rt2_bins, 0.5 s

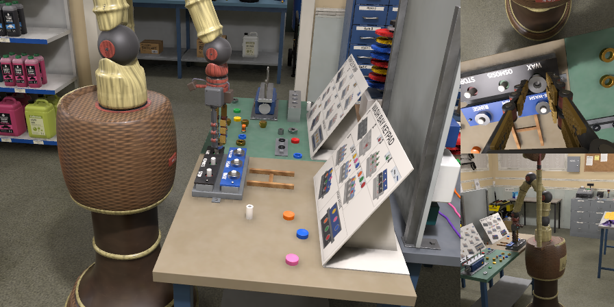R 368 -38 914, 0 0 -100, 3 100 0, 34. Base. Camera 736 -1305 1498, -22 87 -43, 97 26 2

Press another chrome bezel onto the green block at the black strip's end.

0 128 128 114 127 128 128 255 128 128 128
